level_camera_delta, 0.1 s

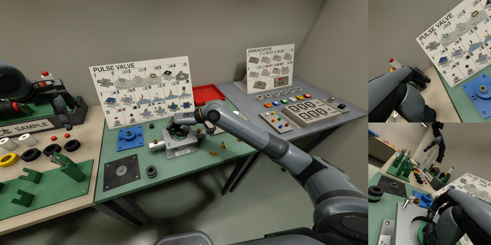R -44 461 388, -37 93 -4, -91 -36 19, 0, tips 17 36 107, 24 52 109, 6 45 65, -13 42 58. L -390 303 339, 1 100 1, 39 0 -92, 96, tips 17 13 122, 29 -106 123, 6 -107 125, -18 -107 121. Base. Head -8 45. Camera 536, 0 71 71, 100 0 0

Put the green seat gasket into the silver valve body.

R500502500t502505498i500497498m500500500r500500500 L500500500 E500500
